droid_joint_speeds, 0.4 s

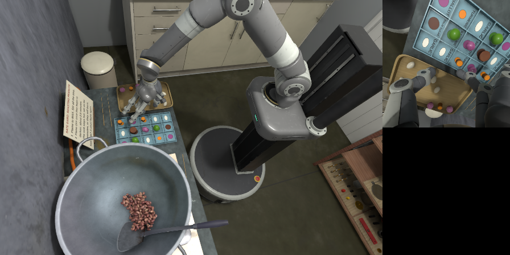R joints 13 45 2 102 -6 38 -60, 599 -92 70, 1 6 -100, 82 57 4, 49, tips 0 -37 176, 30 125 157, 0 35 179, -30 123 159. Torso joints 776. Base. Camera 615 505 950, -21 -47 -86, -98 11 18

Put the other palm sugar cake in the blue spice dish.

[0.39, 0.07, -0.12, -0.12, 0.27, 0.19, -0.01, 0.67, 0.000, 0.000, 0.000, 0.000, 0.000, 0.000, 0.000, 0.000, 0.000, 0.000, 0.000, 0.000, -0.001, 0.000, 0.000, 0.000]
